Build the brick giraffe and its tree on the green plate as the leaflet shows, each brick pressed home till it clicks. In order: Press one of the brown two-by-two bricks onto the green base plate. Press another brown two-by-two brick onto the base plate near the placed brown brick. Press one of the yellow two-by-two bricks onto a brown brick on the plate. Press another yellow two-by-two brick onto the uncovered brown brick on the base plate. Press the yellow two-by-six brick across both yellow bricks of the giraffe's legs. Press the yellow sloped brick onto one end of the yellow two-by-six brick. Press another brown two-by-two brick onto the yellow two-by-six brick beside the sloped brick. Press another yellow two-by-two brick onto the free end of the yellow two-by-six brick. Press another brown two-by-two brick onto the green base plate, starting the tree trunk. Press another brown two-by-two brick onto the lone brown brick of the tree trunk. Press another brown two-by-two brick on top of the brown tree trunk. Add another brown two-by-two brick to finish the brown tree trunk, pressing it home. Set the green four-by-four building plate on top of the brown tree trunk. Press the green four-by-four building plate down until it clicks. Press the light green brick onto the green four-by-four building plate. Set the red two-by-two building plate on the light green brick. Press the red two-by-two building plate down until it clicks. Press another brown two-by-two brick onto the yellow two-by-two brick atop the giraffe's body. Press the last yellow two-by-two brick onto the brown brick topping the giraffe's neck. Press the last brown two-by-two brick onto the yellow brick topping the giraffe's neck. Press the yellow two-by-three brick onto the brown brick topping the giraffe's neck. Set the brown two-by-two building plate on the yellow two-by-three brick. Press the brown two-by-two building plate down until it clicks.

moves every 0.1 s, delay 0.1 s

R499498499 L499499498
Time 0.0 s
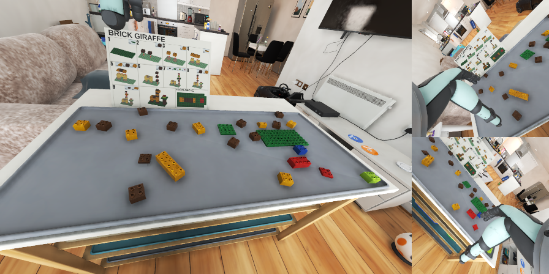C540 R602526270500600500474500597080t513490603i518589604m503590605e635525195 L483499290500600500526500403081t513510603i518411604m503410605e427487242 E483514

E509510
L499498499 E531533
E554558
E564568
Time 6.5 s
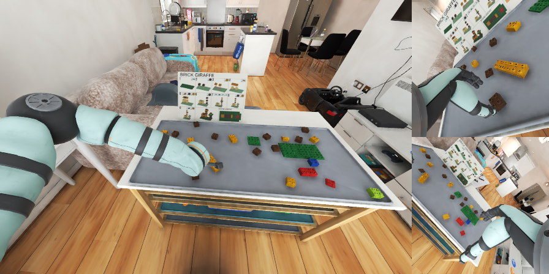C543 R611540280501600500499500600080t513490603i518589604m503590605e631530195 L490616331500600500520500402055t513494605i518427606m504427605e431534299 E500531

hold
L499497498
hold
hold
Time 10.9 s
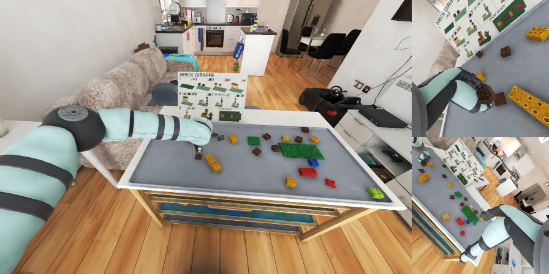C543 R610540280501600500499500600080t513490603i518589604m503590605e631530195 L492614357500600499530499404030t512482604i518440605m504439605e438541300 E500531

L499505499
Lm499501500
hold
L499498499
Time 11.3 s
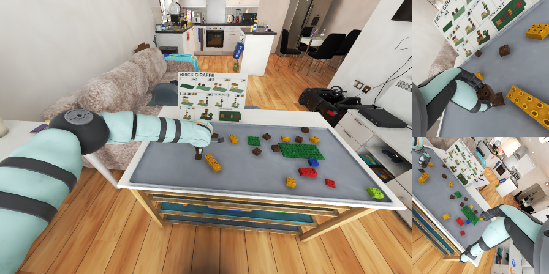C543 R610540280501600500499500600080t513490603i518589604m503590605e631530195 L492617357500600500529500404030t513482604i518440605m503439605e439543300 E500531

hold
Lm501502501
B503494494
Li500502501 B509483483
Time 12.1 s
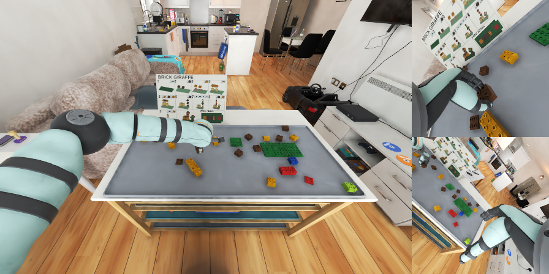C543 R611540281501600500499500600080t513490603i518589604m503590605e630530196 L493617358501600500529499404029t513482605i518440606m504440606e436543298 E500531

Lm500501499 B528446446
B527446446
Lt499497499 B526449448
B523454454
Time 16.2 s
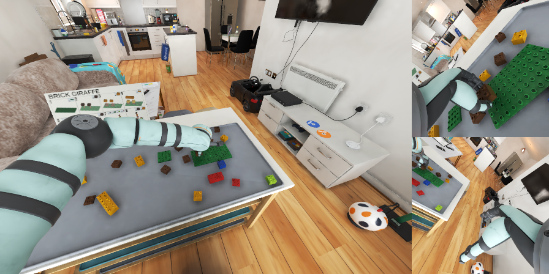C543 R610540280501600500499500600080t513490603i518589604m503590605e631530195 L492622357500600500529500404029t512482604i518440605m503440606e439546301 E500531

L500505499499500504500t500497500m500501499
L500512499498501507500i500501500
L500511499498501505500
L499507499
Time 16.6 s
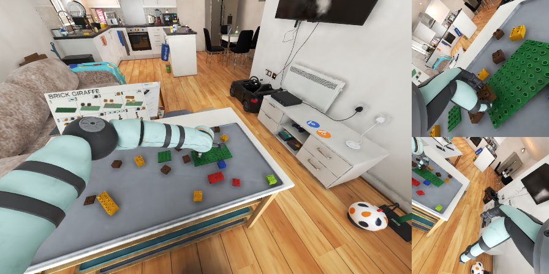C543 R611540280501600500499500600080t513490603i518589604m503590605e631530195 L492624358495600498529500404029t512482605i518440605m503440605e442548301 E500531

L499504499t501497499i499501500
L499502499
L499501498
Li500502500
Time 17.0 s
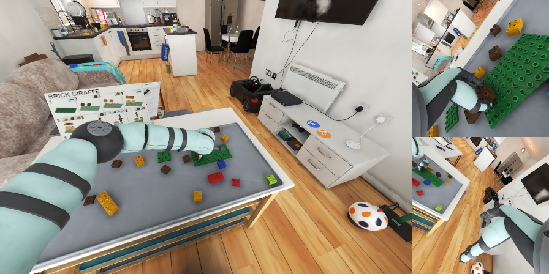C543 R610540280501600500499500600080t513490603i518589604m503590605e631530195 L492627357493600497529499404029t513481604i518440605m503440605e443550301 E500531

hold
Lt500498500
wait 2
Lt501486497i500510498m500505499
L499500499t503473491i499519494m500509497
Lt504463483i499526490m500514495
hold
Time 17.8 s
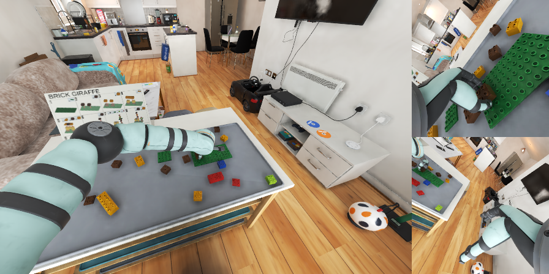C543 R610540280501600500499500600080t513490603i518589604m503590605e631530195 L492628357493600497529499404027t513480604i517441605m503440605e443550301 E500531

L499500499t505464483i500526490
L499502499t505464483
L499505499
L499508499
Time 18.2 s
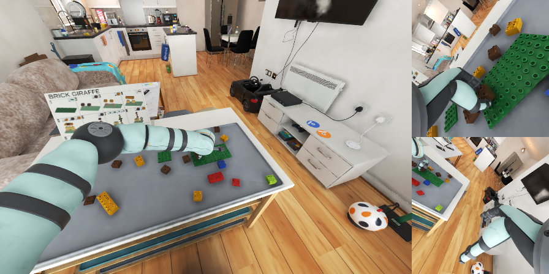C543 R610540280500600500499500600080t513490603i518589604m503590605e631530195 L492628358493600497528499404025t512479604i512441605m502441605e443551301 E500531

L499508499
L499508499
hold
L498508499
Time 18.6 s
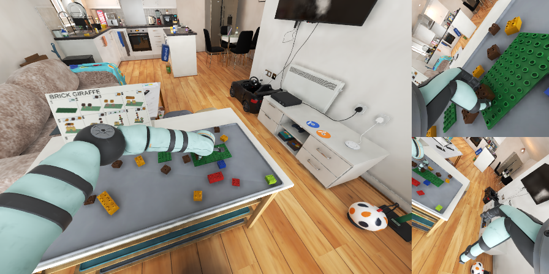C542 R610540281500600500499500600080t513490603i518589604m503590605e631530196 L492629358493600498528500404025t512479604i513441605m502441604e444552301 E500531

hold
hold
L499504499t504472489i503521493m501510497
L499500499t501490498i502507499m501503499
L499499499t500501500i500499500m500499500
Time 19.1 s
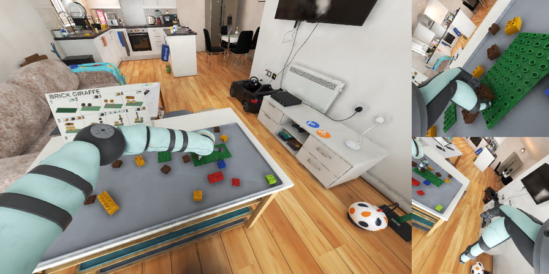C543 R610540281501600500499500600080t513490603i518589604m503590605e631530196 L492629358493600497529499404026t512479604i514441605m502441605e444552301 E500531

L499498499t500501500
Lt500501500i499498500m500498500
L499497498t500501500i499497500m500498500
L499489498t500506500i499493500m500494500
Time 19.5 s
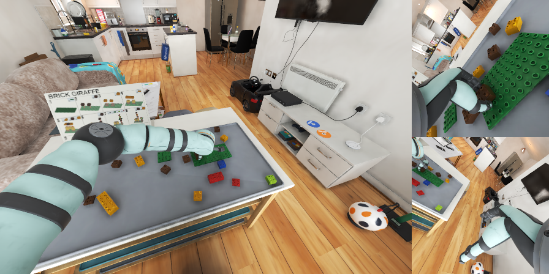C543 R610540280500600500499500600080t513490603i518589604m503590605e631530195 L492628357493600497529499404030t512482604i513439605m502439605e443551300 E500531

L497480499t501512500i501487500m500489500
L487473500500499499500t501512500i502488500m501489500
L475471500500498499500i504493500m501493500e478477499
L461477500500497500500i503499500
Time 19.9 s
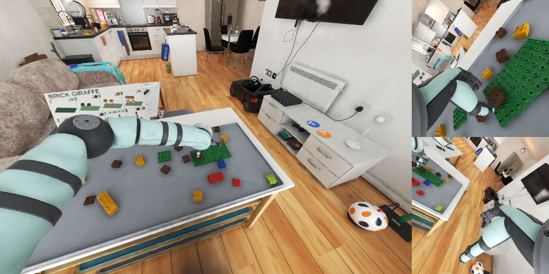C543 R610540280500600500499500600080t513490603i518589604m503590605e631530195 L488620357494600497530499405052t513493604i514427605m503428605e439546301 E500531

L451485501500496500500t500501500
L446491501500496499500i501500500
L445495501500496499500
L445497501500495500500
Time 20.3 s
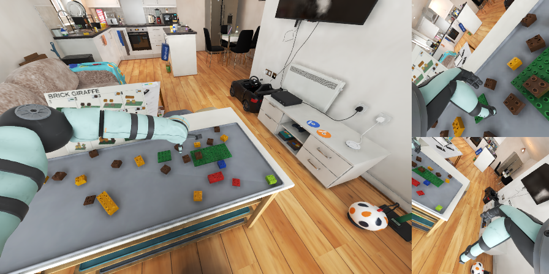C543 R610540280500600500499500600080t513490603i518589604m503590605e631530195 L467614358495600498535499406055t513495604i517427605m503427605e423539298 E500531

L446498500500494500500e469496487
L446498500500495499500e469496485
L446497501501495499500e470499484
L446498501501494500500e473500484
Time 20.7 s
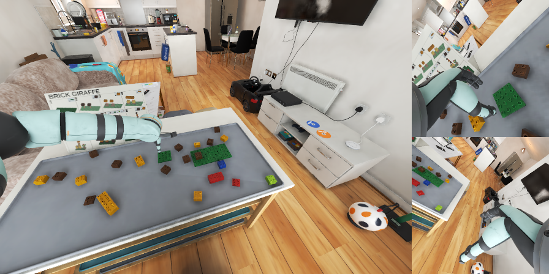C543 R611540280500600500499500600080t513490603i518589604m503590605e631530195 L443614359497600498542499409055t512495604i517427605m503427605e408537291 E500531

L446498501501494500500e476499484
L446498501500495499500
L446497501500495499500
L446498500501494500500
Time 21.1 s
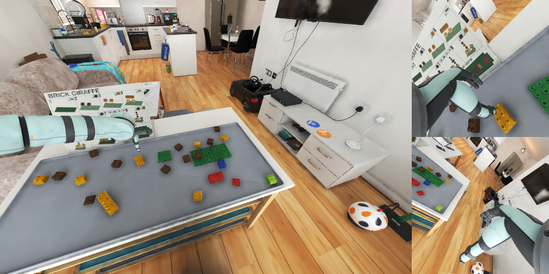C543 R611540280500600500499500600080t513490603i518589604m503590605e631530195 L419613359498600498549499413055t512495604i517427605m503427605e396536283 E500531

L446498500501494500500
L446498500501495500500
L447497501501495500500e490501489
L446497501501495500500e493502493
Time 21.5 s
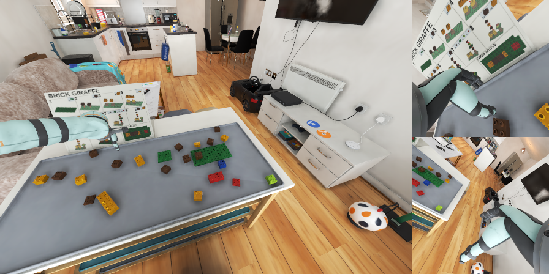C543 R611540280501600500499500600080t513490603i518589604m503590605e631530195 L395613359499600499557500418055t512495604i517427605m503427605e388538276 E500531

L447498501501496500500e494505494
L448501500501496500500
L450502501501496500500
L458506501500497500500
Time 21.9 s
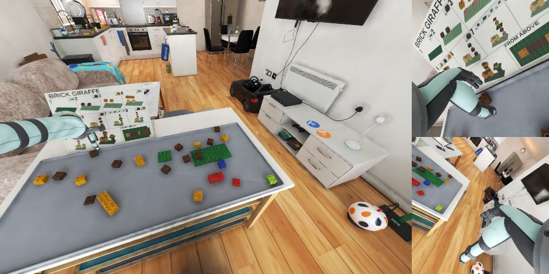C543 R611540280501600500499500600080t513490603i518589604m503590605e631530195 L372613360499600500562500422055t512495604i517427605m503427605e385540273 E500531

L469511500500498500500
L484512499
L496511499
L500506499
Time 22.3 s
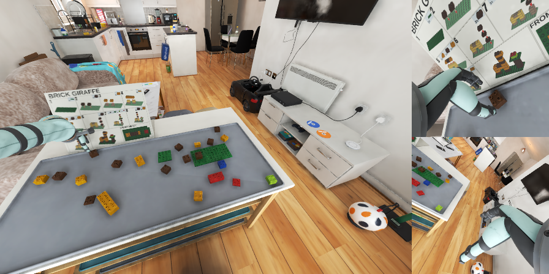C543 R611540280501600500499500600080t513490603i518589604m503590605e632530195 L361618360500600500564500423055t512495604i517427605m503427605e385546274 E500531

hold
hold
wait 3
L502499499
hold
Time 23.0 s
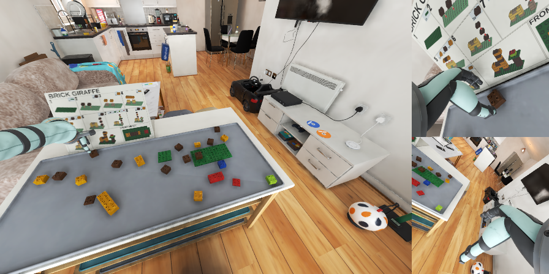C543 R611540280501600500499500600080t513490603i518589604m503590605e631530195 L361619361500600500564500423055t512495604i517427605m503427605e386547274 E500531

L501498499
hold
hold
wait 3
L500507499t500494500i501506500m500505500
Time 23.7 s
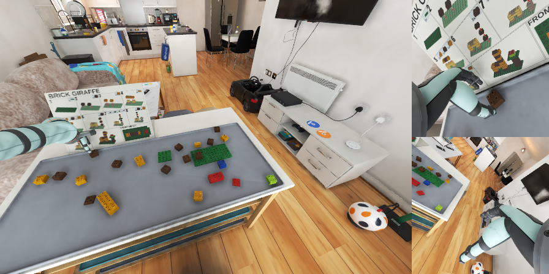C543 R611540280501600500499500600080t513490603i518589604m503590605e632530195 L361619361500600500564500423055t512495604i517427605m503427605e386547274 E500531

L500515499t500488500i501512500m500511500
L499518499t500488500i500512500m500512500
L499517499t500495500i500503500m501501500
L500512499501500499500t501483496i499510498m501505499
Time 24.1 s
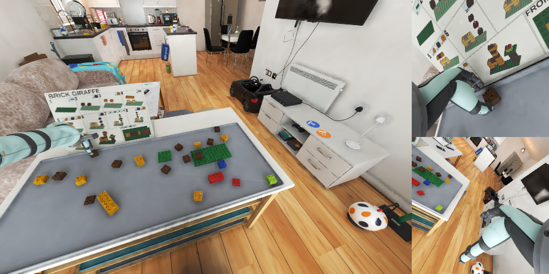C543 R611540280501600500499500600080t513490603i518589604m503590605e631530195 L361625361500600500564500423037t513486604i518436605m503436605e387550276 E500531

L501506499t500498500i500502500m500503500
L501502499t501492498i500507499
Lt502483495i500513497m500506499
L500500499t502478493i500516496m500507498
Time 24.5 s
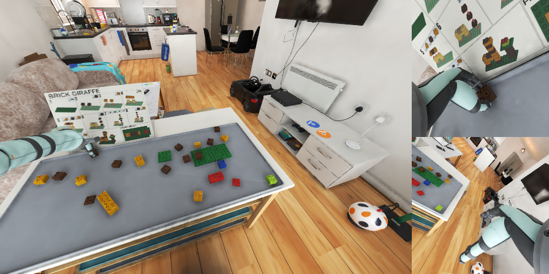C543 R611540280501600500499500600080t513490603i518589604m503590605e631530195 L361629361500600501564500423029t512480604i518439605m503438605e388553276 E500531

Lt502482495i499513497m500505498
Lt502484495m500506498
Lt501487497i499510498m500505499
Lt501491498i500508498m500504499
Lt501493499i500506499m500503500
L500498499t501496500i500505500m500502500
L501490498t501496500i500504500m500501500
L504481498t501497500i500503500e497486498
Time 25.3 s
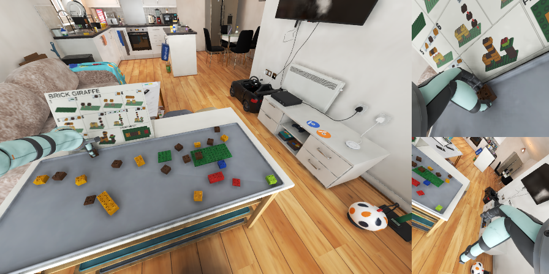C543 R611540280501600500499500600080t513490603i518589604m503590605e631530195 L361629361500600500564500423028t513481604i517440605m503439605e388553276 E500531

L516476499500501500500t500498500e498479498
L531475499500502500500t500499500i500502500m501500500
L543480499500503500500i500501500
L550487499500503500500t500499499
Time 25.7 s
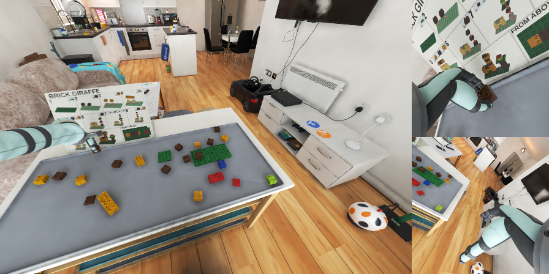C543 R611540280501600500499500600080t513490603i518589604m503590605e632530195 L371619361500600501562500422030t513482605i518440606m504439605e386545275 E500531

L553492499500504500500t500499500
L554495499499504500500
L554497499499504500500e513495513
L554497499500504499500t500499500m499500500e515496515
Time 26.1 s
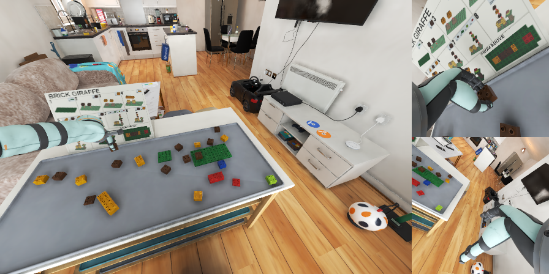C543 R611540280501600500499500600080t513490603i518589604m503590605e631530195 L394617361500600500558501418030t513482605i518440606m504439605e388540276 E500531

L554497499500504499500i500500499e516498515
L554497500500504500500e519499516
L553497500500505500500e521500517
L553497499500505499500i500501500e522500517
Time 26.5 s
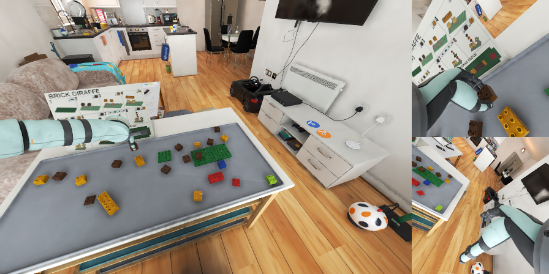C543 R611540280501600500499500600080t513490603i518589604m503590605e631531195 L418616362500600501552501415031t513482605i518440605m503439605e395539283 E500531

L553498498499504499500t500496499i500502500m500501500
L553497500500504500500t500495499
L553497500500505500500t500494499i500503500m500502500
L553497499500505499500t500496500
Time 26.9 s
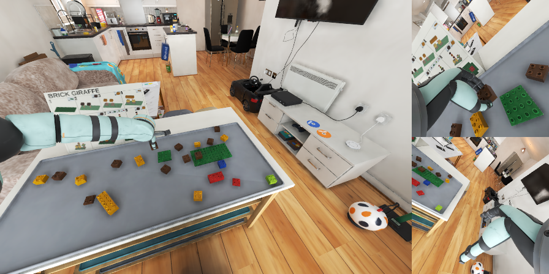C543 R611540280501600500499500600080t513490603i518589604m503590605e631530195 L439615361500600500547500412029t513481604i518440605m503439605e405538290 E500531

L553497499500505499500e534502515
L553497499500504500500t500498500e538502514
L553497499500504500500i500502500e539504512
L553497499501504500500t501499500i500501500m500501500e539506510
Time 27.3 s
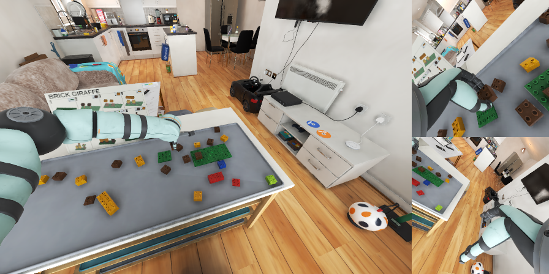C543 R611540280501600500499500600080t513490603i518589604m503590605e631531195 L466615362500600500540500408029t512482605i518440605m503440605e420540297 E500531

L553498499501504499500e540507508
L552498499500504499500
L551499499500504500500
L549501499501503500500
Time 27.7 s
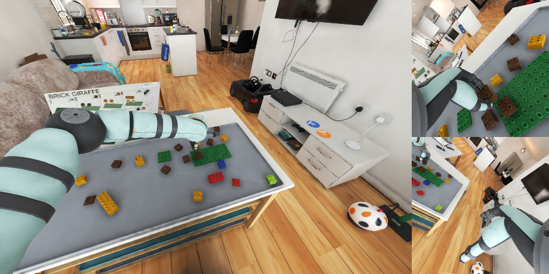C543 R611540280501600500499500600080t513490603i518589604m503590605e631530195 L490615362500600500535500406030t513482605i518440606m503440606e437542300 E500531

L541506499501502499500
L530510499500502499500
L515512499
L504512499
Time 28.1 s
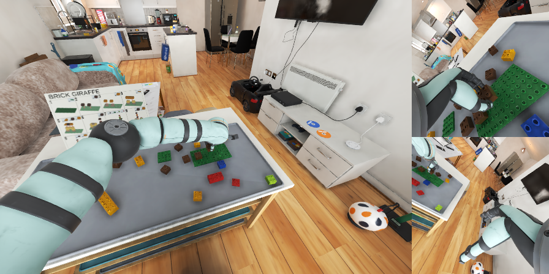C543 R610540280501600500499500600080t513490603i518589604m503590605e631530195 L506619362500600499531499405030t513482605i518440606m503440606e454549300 E500531

L499506499
L498500499501500500500
Lt499499500
hold
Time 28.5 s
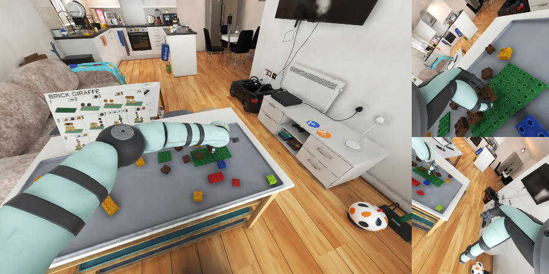C543 R610540280501600500499500600080t513490603i518589604m503590605e631530195 L507622362500600500531500405030t513482605i518440606m503440606e456551299 E500531

hold
hold
L498499499
L497499499
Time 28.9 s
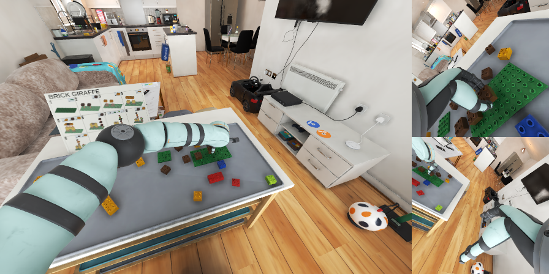C543 R610540280500600500499500600080t513490603i518589604m503590605e631530195 L507622362500600500531500405030t512483605i518440606m503440606e456551299 E500531

hold
hold
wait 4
L499503499498499499500
L499508500497499499500
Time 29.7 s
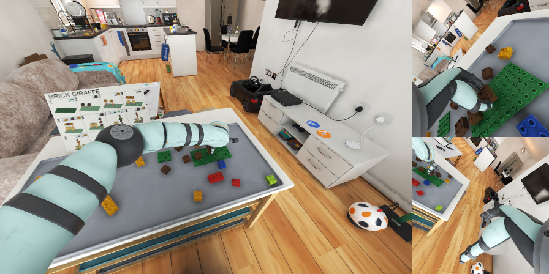C543 R610540280500600500499500600080t513490603i518589604m503590605e631530195 L506622362500600500531500405030t512483605i518440606m503440606e455551299 E500531

L500508499
L500506499
L499504499
L499503499
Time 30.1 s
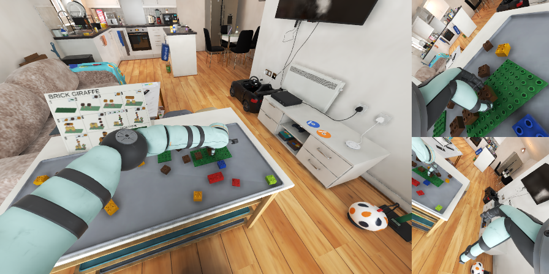C543 R610540280501600500499500600080t513490603i518589604m503590605e631530195 L506626363501600497532497405030t512483605i518440606m503440606e457554299 E500531

hold
hold
L499499499
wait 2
Lt501499499
Lt501495499i500502500
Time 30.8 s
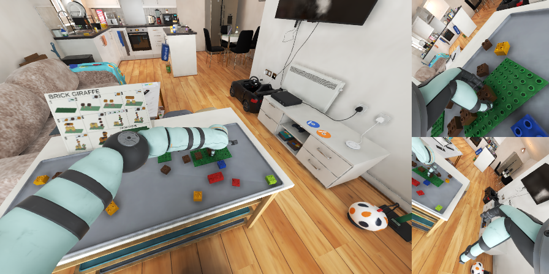C543 R610540280500600500499500600080t513490603i518589604m503590605e631530195 L506627363501600498532497405030t512483605i518440606m503440606e457555299 E500531

Lt502482495i500509497m500504498
L499499498t503470489i499518494m501509497
Lt505462482i499525490m501513495
L499499499
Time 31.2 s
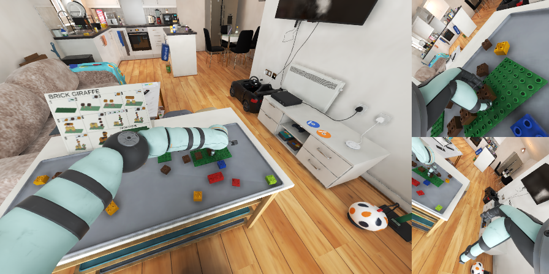C543 R610540280501600500499500600080t513490603i518589604m503590605e631530195 L506627363501600498532497405026t513479604i517441605m503440605e457555299 E500531

L499501499i500526490m500514495
L499503499
L499505499
L499508499
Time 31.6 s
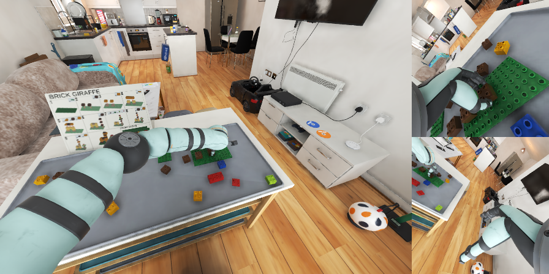C543 R610540280501600500499500600080t513490603i518589604m503590605e631530195 L506628363501600498533498405025t514480604i527444605m504441605e457556299 E500531

L500509498
L500507498499500500500
L500507498
hold
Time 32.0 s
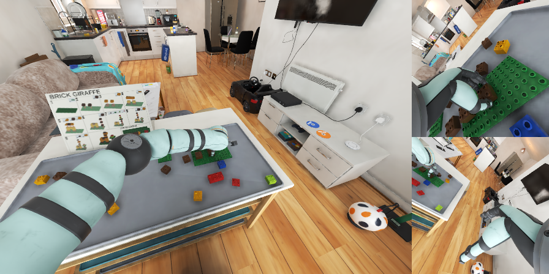C542 R610540281501600500499500600080t513490603i518589604m503590605e631530196 L506629364501600498533498406025t514481604i527444604m504442605e458557299 E500531

Li490521492
hold
L499507498
hold
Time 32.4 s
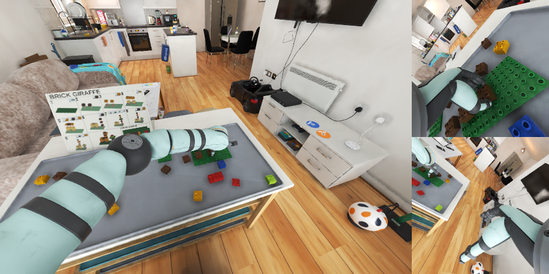C542 R610541281500600500499500600080t513490603i518589604m503590605e631530196 L507629364501600498533497406025t513480604i524443605m503441605e458557299 E500531

L498506498t503471489i494519493m501510497
L498503498t501490498i497506499m500504499
L498499498t500501500i501500500m500499500e501496501
L498498498t500501500i502499500
Lt500501500i502499500m500498500
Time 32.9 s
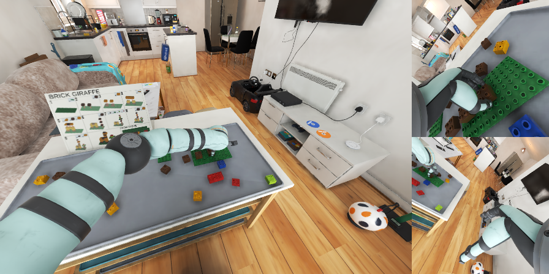C543 R610540281501600500499500600080t513490603i518589604m503590605e631530196 L506628363501600497533497406028t513481604i523442605m503440605e458556299 E500531

L499497498t500501500i501498500m500498500
L499495498t500506500i500495500m500494500
L499489499t500512500i497488500m500489500
L497481499t500512500i495487500m500488500
